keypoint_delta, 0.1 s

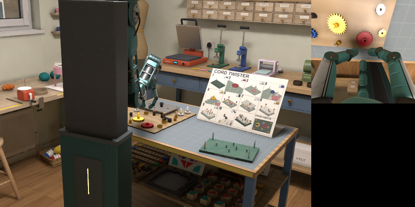R -37 532 1697, 1 100 0, 46 -1 -89, 26, tips 0 -21 152, 18 11 152, -18 11 152. Base. Camera 651, 1 29 96, 100 -2 0

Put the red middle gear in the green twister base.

R502508500498500505502500497t500500500i500500500m500500500 B500500500
